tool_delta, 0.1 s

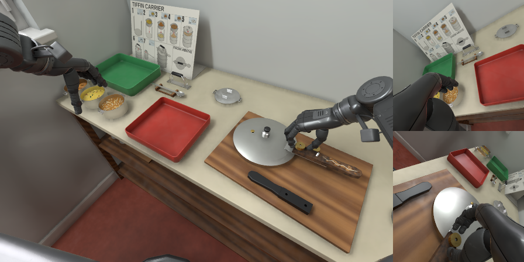R 287 493 367, 1 100 -1, -91 1 41, 32, tips 16 22 124, 24 69 125, 7 70 125, -10 42 58, -22 41 53. L -309 316 429, 0 100 0, -22 0 -97, 96, tips 15 12 123, 21 -106 124, 4 -106 125, -13 -107 122, -28 -104 102. Base. Camera 1368, -5 75 67, 100 7 0

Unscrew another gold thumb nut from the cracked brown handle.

R500500498499500557503t500499500i500503500m500501500r500498506l501498505 L500500500500500500500 B500500500
